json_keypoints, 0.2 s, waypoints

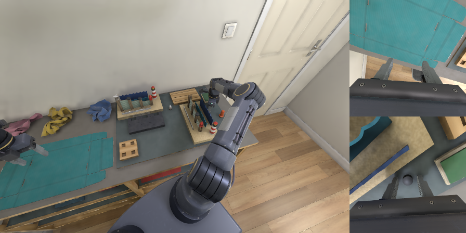R 415 -641 24, 0 0 -100, 61 -79 0, 43. L 544 299 217, 0 0 -100, -10 -99 0, 67. Base. Head -36 51. Camera 35 -46 747, 51 -37 -78, -59 -81 0
{"right": {"points": [415.0, -640.6, 144.1, 395.6, -615.8, 24.0, 434.3, -665.7, 24.1]}, "left": {"points": [544.5, 299.2, 337.1, 539.6, 255.4, 217.2, 548.6, 342.2, 216.9]}, "base": [0.0, 0.0, 0.000], "head": [-0.630, 0.891]}

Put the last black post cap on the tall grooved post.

{"right": {"points": [414.7, -640.5, 144.0, 402.7, -625.2, 24.0, 426.7, -656.2, 24.0]}, "left": {"points": [544.3, 299.3, 337.2, 539.4, 255.5, 217.3, 548.5, 342.3, 217.0]}, "base": [-0.1, -0.2, 0.000]}
